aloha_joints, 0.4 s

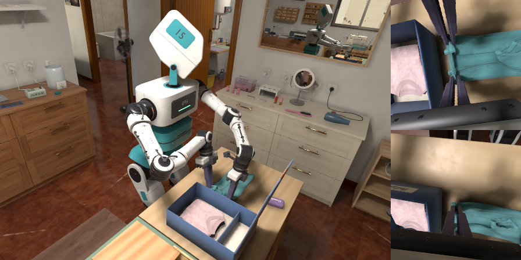R joints 70 27 -88 121 -126 100 93, 396 -91 59, 29 -11 -95, 5 99 -10, 7. L joints 77 -10 -81 45 80 -86 -127, 514 -92 58, -8 -11 -99, 1 99 -11, 7. Torso joints 352. Base. Camera 839 -940 924, -47 73 -50, 82 58 6
[1.336, -0.178, -1.418, 0.780, 1.402, -1.504, -2.214, 0.05, 1.215, 0.472, -1.538, 2.108, -2.202, 1.740, 1.621, 0.06, 0.352, 0.000, 0.000, 0.000]

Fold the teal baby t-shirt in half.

[1.378, -0.103, -1.387, 0.896, 1.423, -1.566, -2.174, 0.05, 1.321, 0.409, -1.534, 2.095, -2.087, 1.765, 1.669, 0.05, 0.352, 0.000, 0.000, 0.000]
